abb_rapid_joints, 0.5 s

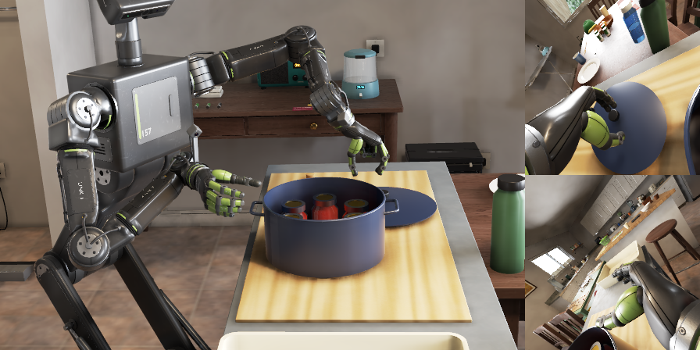R joints 23 24 -55 131 -52 -95 145, 472 -131 1028, 96 27 -11, 27 -96 5, 86, tips 15 -4 124, 21 97 125, 4 97 125, -12 98 121, -28 96 106. L joints 111 54 -124 107 60 -77 105, 515 332 938, -1 -1 -100, -71 -71 1, 50, tips 15 -15 124, 24 -79 125, 6 -79 125, -10 -40 67, -21 -39 60. Torso joints 411. Base. Camera 1488 -1437 1634, -56 76 -33, 81 58 -5
T_ROB_R: MoveAbsJ [22.7,23.7,-55.2,131.4,-51.7,-95.3,144.5], vmax, fine, tool0;
T_ROB_R: g_MoveTo 86.1;
T_ROB_R: Set_thumb [15.0,-3.7,124.2];
T_ROB_R: Set_index [21.2,97.4,125.0];
T_ROB_R: Set_middle [3.9,97.4,125.1];
T_ROB_R: Set_ring [-12.1,97.9,121.3];
T_ROB_R: Set_little [-27.7,96.2,106.1];
T_ROB_L: MoveAbsJ [110.6,53.6,-123.5,107.2,59.6,-76.9,104.7], vmax, fine, tool0;
T_ROB_L: g_MoveTo 49.6;
T_ROB_L: Set_thumb [15.2,-14.7,124.2];
T_ROB_L: Set_index [23.8,-79.3,125.4];
T_ROB_L: Set_middle [6.1,-79.3,125.2];
T_ROB_L: Set_ring [-9.9,-40.0,66.6];
T_ROB_L: Set_little [-21.4,-38.9,59.6];
Set_torso [410.8];
Set_base [0.0,0.0,0.0];

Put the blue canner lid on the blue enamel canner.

T_ROB_R: MoveAbsJ [22.7,23.7,-55.1,131.5,-51.6,-95.3,144.4], vmax, fine, tool0;
T_ROB_R: Set_thumb [15.2,-4.5,124.2];
T_ROB_R: Set_index [21.4,97.9,125.4];
T_ROB_R: Set_middle [3.9,97.9,125.3];
T_ROB_R: Set_ring [-12.5,98.7,120.9];
T_ROB_R: Set_little [-27.7,96.3,106.0];
T_ROB_L: MoveAbsJ [103.4,55.7,-122.0,97.9,57.8,-77.8,109.7], vmax, fine, tool0;
T_ROB_L: g_MoveTo 50.1;
T_ROB_L: Set_thumb [15.3,-14.4,124.2];
T_ROB_L: Set_index [23.8,-79.2,125.4];
T_ROB_L: Set_middle [6.4,-79.4,125.1];
T_ROB_L: Set_ring [-9.8,-40.0,66.3];
T_ROB_L: Set_little [-21.1,-39.0,59.1];
Set_base [0.1,-0.2,0.0];
